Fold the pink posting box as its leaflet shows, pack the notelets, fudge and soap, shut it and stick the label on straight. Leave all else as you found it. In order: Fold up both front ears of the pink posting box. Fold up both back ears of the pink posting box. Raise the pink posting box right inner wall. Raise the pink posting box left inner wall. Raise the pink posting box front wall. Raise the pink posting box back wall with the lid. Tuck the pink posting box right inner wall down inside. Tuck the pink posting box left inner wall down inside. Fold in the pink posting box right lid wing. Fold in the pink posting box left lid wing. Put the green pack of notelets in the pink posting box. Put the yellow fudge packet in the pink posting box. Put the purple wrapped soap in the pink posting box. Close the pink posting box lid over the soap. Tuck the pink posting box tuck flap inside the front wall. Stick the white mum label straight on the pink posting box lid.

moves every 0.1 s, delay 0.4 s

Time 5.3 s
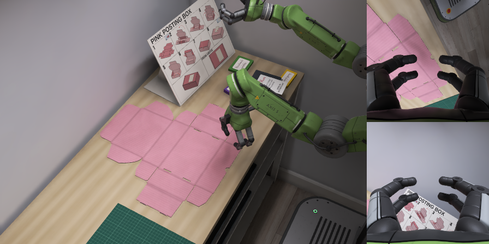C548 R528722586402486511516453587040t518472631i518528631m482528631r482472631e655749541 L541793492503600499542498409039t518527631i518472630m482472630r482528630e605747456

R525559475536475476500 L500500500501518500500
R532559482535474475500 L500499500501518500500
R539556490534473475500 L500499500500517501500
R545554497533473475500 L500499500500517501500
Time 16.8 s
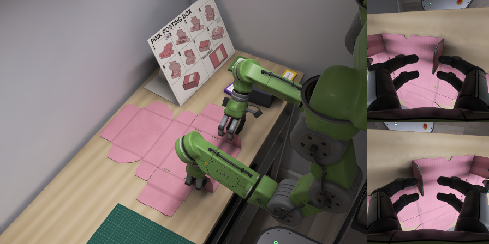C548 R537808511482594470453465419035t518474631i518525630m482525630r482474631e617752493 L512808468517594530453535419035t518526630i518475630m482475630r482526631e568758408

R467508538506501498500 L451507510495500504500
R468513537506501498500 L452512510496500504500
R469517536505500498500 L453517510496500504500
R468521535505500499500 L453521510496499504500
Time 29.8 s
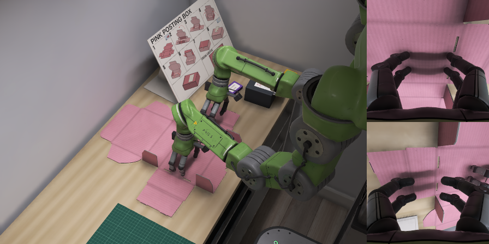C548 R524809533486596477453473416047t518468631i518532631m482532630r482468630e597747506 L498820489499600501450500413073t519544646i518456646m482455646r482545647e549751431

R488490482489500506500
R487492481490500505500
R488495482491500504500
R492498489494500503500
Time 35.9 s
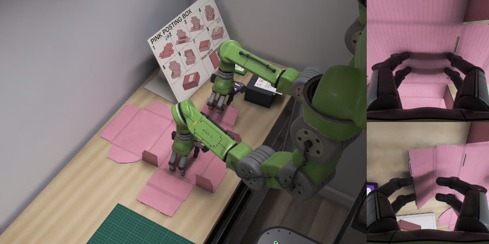C548 R531811547491598485451483415039t518467630i518523629m482523629r482468630e597747509 L498820489499600501450501413072t519544646i518456647m482455646r482545646e549751431

R491512487502500498500t500497502i500505501m500505501r500496502
R494520492506499496500t500492504i500509502m500509502r500490504
R497526498508499495500i500508502m500508502r500487506 Li500497501r500492501
R499525502509500495500r500490503
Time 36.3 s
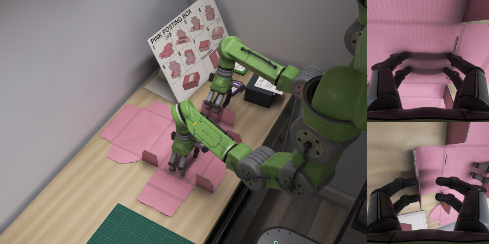C548 R527807540484595474452470417031t518475628i518522629m482522629r482477627e597746509 L498820489499600501450501413074t519544646i518455647m482455646r482544647e549751431

R499521501507500496500t500499501 Lr500493501
R497505498502500499500t500500501i500501500r500499501
R495488494496500502500t500501500m500501500r500502500 Li500498501
R493479492492501505500t500502499r500503499
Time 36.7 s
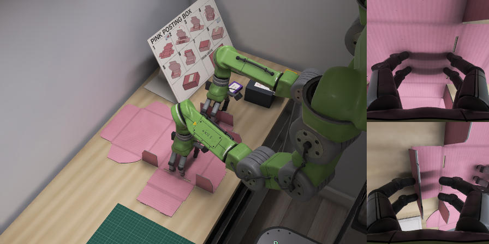C548 R525814537489597481452478415044t518469631i518529631m482529630r482470630e596748507 L497820488499600501450501413074t519544646i518454647m482455646r482543646e549751431

R493479490491500506500r500503499
R491480488490500506500r500503499
R490482487489500506500t500503499 Lr500493501
R490484485489500506500t500504499 Li500498502
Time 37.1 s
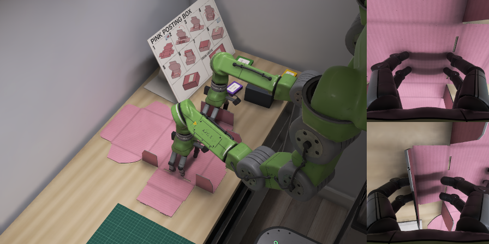C548 R525816536491598484451482415049t518466632i518531631m482531631r482466632e596748506 L498820489499600501450500413074t519544646i518455646m482455646r482544646e549751431

R489485484489500506500 Lm500500501
R488488483488500506500t500503499
R487490482489500506500
R487493481490500505500t500499500r500502500
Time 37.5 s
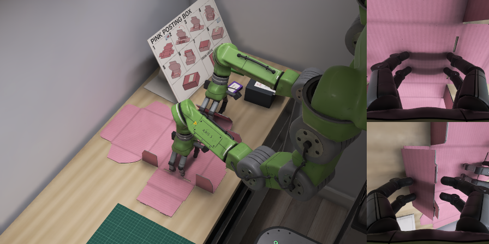C548 R522807531483594471453467418049t518467631i518531631m482532631r482468631e597746507 L498820489499600501450500413073t519544646i518455646m482456646r482544646e549751431

R488496481491500504500t500498501 Lm500500499
R492499488494500503500r500501500
R496500496 Li500498501
R498502499r500499501
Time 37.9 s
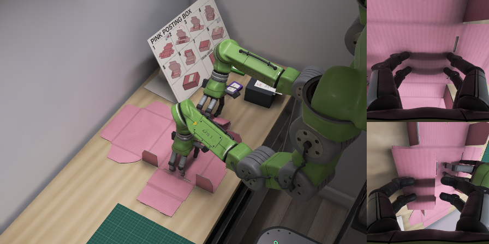C548 R518801523475587458457451424045t518470630i518531631m482532631r482468630e597745507 L498820489499600501450501413073t519544646i518455647m482456647r482544647e549751431

hold
R499503501
R504499510501500499500r500499500 L502506498i500499502m500500501
R512493522503500498500 L502496497t500498498i500501499m500502498r500494499
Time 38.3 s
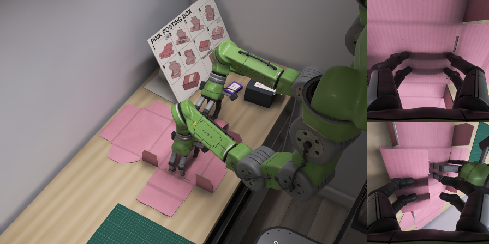C548 R515799518471582451459443429047t518468630i518531631m482532631r482470630e597745507 L498820489499600501450501413073t519544646i518455647m482456646r482544646e549751431

R516488530505500497500 L499488492500500499500t500496500i500506500m500506500r500494500
R519485531507500496500r500499500e501495508 L494481486502500499500t500490500i500515499m500514499r500490499
R520482529509500495500 L491482480503500498500t500482497i500526494m500525495r500479495
R519480527512499493500i500501500m500501500 L489487476503500498500t500500495i500499495m500499495r500503495
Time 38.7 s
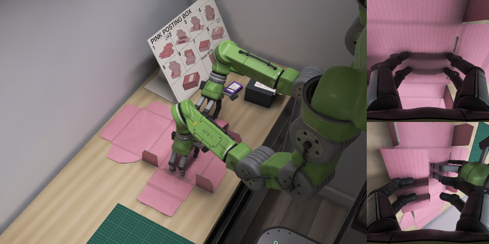C548 R515799519472583452459444428047t518468630i518531631m482532631r482469631e597745507 L498820489499600501450500413074t519544646i518455647m482456646r482543647e549751431

R509476514514499492500 L487491475503500498500t500505494i500493494m500492494r500508494
R498473496515500491500t500498502i500502503m500502503r500498503 L486492476504500498500t500505500i500493500m500493500r500507500
R488480480514500492500t500497503i500503504m500503504r500497504 L486492476504500498500t500504500i500494499m500494499r500506499
R483493470512500493500i500502502m500501502r500498502 L487492476503500498500t500499495i500501493m500501493r500499493
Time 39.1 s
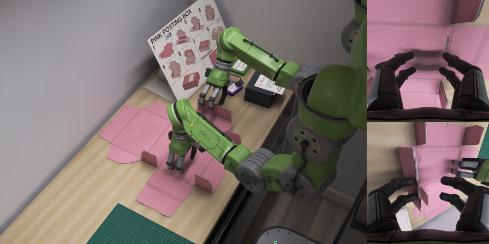C548 R522793532476588459456453424047t518468631i518531631m482532631r482468631e598742509 L495815484501600503450503413048t519533645i518469645m482470645r482530645e549751427

R482502466510500494500t500496506i500505506m500504506r500496506 L487492476503500498500t500499494i500500493m500501493r500500493
R482505466509500495500t500498505i500501501m500501501r500499501 L487493475503500498500t500497494i500502493m500503493r500498493
R482512468509500495500t500496506i500505507m500506507r500495507 L486496474502500498500t500498496i500503494m500503495r500497494
R484522470508500495500t500498504i500500501m500501501r500499501 L485500473502500499500t500498497i500505496m500504497r500496496
